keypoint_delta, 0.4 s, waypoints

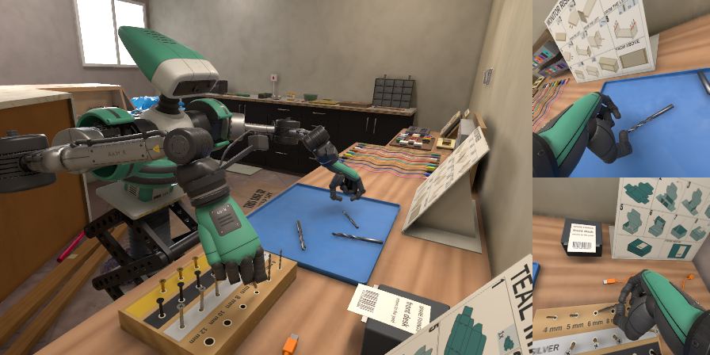R -18 311 444, 12 93 35, 51 25 -83, 0, tips 18 36 106, 20 52 108, 6 44 67, -10 41 59, -21 41 54. L 259 384 927, 1 100 -6, -99 0 -14, 13, tips 18 -27 106, 17 -67 108, 6 -43 74, -10 -40 66, -21 -39 59. Base. Camera 426, 1 32 95, 100 -4 0

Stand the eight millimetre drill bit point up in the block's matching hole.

R501506508t501503499i500497498m500500500r500500500l501500500 L500500500495500500504500501t500500500i500500500m500500500r500500499l500499500 B500500500
